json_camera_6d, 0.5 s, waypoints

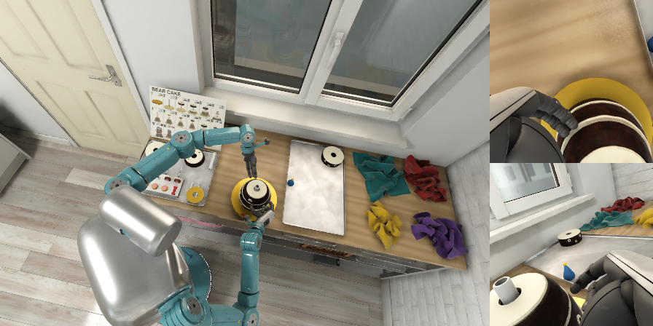R 75 196 1195, -25 -46 85, 97 -18 19, 48, tips 15 4 124, 15 90 125, 6 44 74. L 42 60 1229, 19 98 3, 19 -1 -98, 62, tips 15 -9 124, 24 -86 125, 7 -86 125. Base. Camera 1263, 7 -49 -87
{"right": {"position": [0.075, 0.196, 1.195], "rotation": [-0.066, -0.868, -0.491, 0.965, -0.180, 0.188], "gripper": 0.048, "thumb": [0.015, 0.004, 0.124], "index": [0.015, 0.090, 0.125], "middle": [0.006, 0.044, 0.074]}, "left": {"position": [0.042, 0.060, 1.229], "rotation": [0.964, -0.192, 0.183, 0.185, -0.009, -0.983], "gripper": 0.062, "thumb": [0.015, -0.009, 0.124], "index": [0.024, -0.086, 0.125], "middle": [0.007, -0.086, 0.125]}, "base": [0.000, 0.000, 0.000]}

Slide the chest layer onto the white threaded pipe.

{"right": {"position": [0.073, 0.192, 1.198], "rotation": [-0.066, -0.869, -0.491, 0.965, -0.180, 0.188], "gripper": 0.048, "thumb": [0.015, 0.004, 0.124], "index": [0.015, 0.089, 0.125], "middle": [0.006, 0.044, 0.074]}, "left": {"position": [0.042, 0.064, 1.227], "rotation": [0.964, -0.192, 0.183, 0.185, -0.009, -0.983], "gripper": 0.062, "thumb": [0.015, -0.009, 0.124], "index": [0.024, -0.086, 0.125], "middle": [0.007, -0.085, 0.125]}, "base": [0.000, 0.000, 0.000]}
